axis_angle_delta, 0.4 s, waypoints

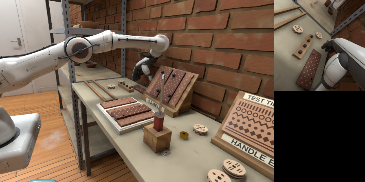R 770 224 46, 8 1 -100, -17 98 -1, 136, tips 21 -32 166, 30 165 167, 6 165 167, -17 166 162, -40 162 135. Base. Camera 362 -615 324, 38 86 -34, 92 -39 5

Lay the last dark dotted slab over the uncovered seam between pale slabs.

position: -0.6 0.1 -3.5; rotation: -0.22 0.97 0.05 0.1; thumb: 0.0 0.0 0.0; index: 0.0 -0.1 0.0; middle: 0.0 0.0 0.0; ring: 0.0 -0.1 0.0; little: 0.0 0.0 -0.1
base: 0.0 0.0 0.0
